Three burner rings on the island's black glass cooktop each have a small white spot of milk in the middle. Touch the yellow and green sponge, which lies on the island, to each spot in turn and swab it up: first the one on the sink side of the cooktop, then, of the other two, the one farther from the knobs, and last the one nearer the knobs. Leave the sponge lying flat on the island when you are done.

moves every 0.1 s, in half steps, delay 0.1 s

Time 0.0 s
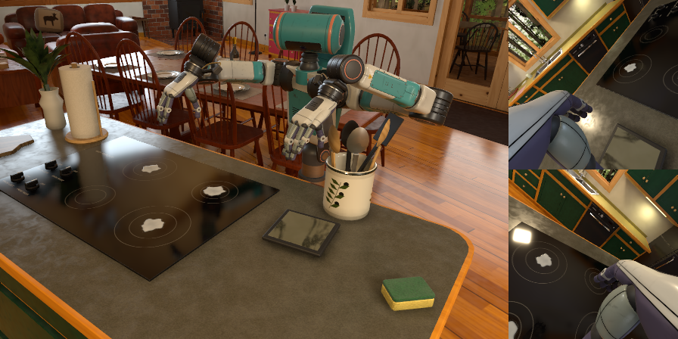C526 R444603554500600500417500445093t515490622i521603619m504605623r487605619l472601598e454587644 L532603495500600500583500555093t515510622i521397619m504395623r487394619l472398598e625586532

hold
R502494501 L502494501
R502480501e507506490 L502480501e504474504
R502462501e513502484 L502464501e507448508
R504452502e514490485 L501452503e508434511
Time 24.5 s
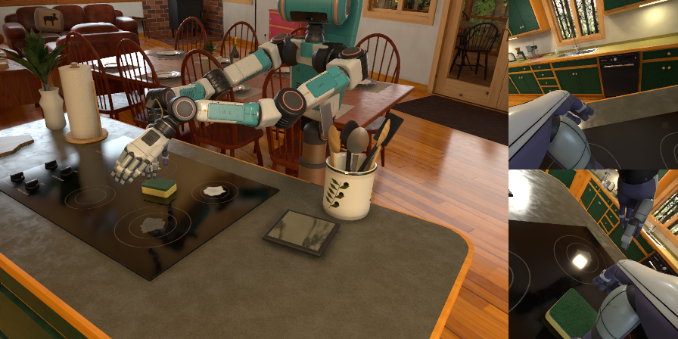C526 R426642543502600498476498403085t515497622i521598621m504598623r488599620l472597601e465600641 L415623502452587511540510591086t515503622i521402621m504402623r488401619l472403601e525594550

R500548496500524500500
R501560498500512500500
R502556501500506500500
R502540501
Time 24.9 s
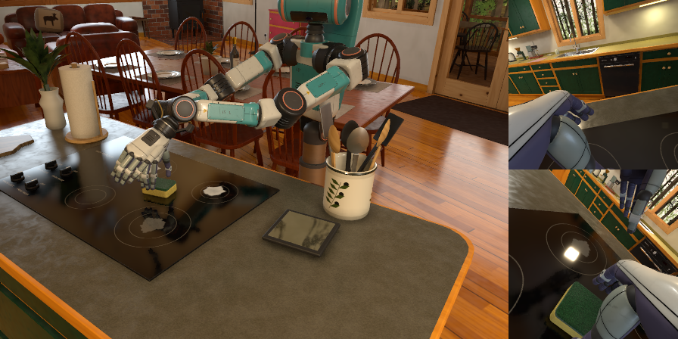C526 R426654543502600498465499406085t515497622i521598621m504598623r488599620l472597601e467606640 L415623502453587511540510591086t515503622i521402621m504402623r488401619l472403601e525594550

R502520501
hold
R500500500
hold
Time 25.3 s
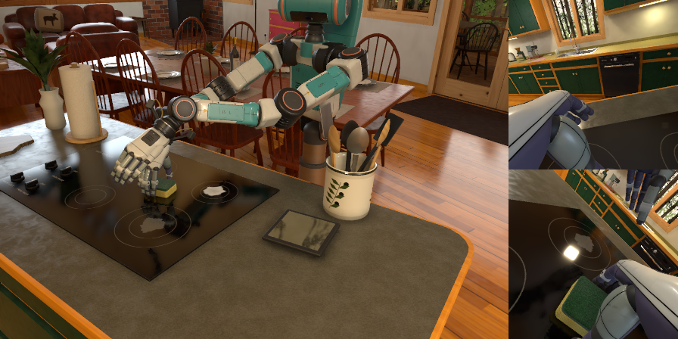C526 R426657543502600498465498407085t515497622i521598621m504598623r488599620l472597601e468606640 L415623502452587511540510591086t515503622i521402621m504402623r488401619l472403601e525594550

hold
Rt500501500i500498500m500498500r500499500l500499501
Rt500504500i500495501m500495500r500495500l500496502
Rt500508500i500492502m500491500r500492500l500493503
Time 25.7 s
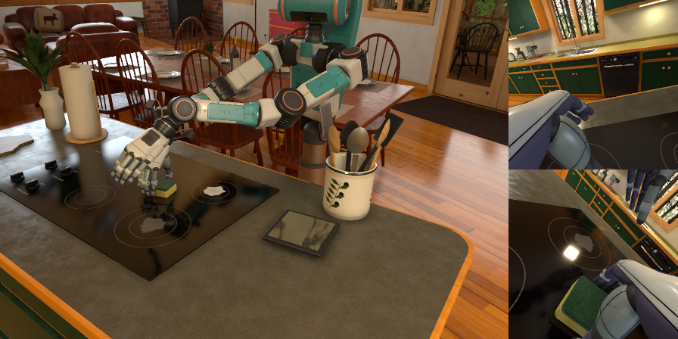C526 R426657542502600498465498406082t515498622i521596621m504596623r488597620l472596602e468606640 L415623502453587511540510591086t515503622i521402621m504402623r488401619l472403601e525594550

R501498503t500511500i500492502m500490500r500490500l501492503
Rt500511500i500491501m500489500r500489500l501491503
R499500502t500509500i500493501m500495500r500490500l501492502
R499500502t500507500i500495500m500495500r500496500l500499501
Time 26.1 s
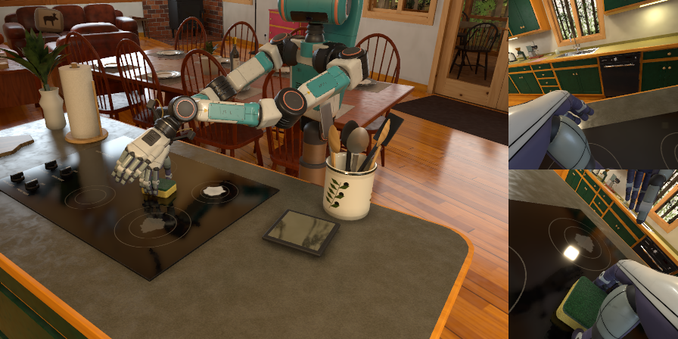C526 R426657543502600498465498407061t515509622i521586623m504585623r488585620l473585605e468606640 L416623502453587511540510591086t515503622i521402621m504402623r488401619l472403601e525594550

Ri500496500m500496500r500496500l500499500
Rt500501500i500498500
Rt500502500i500496500
Ri500501500m500499500
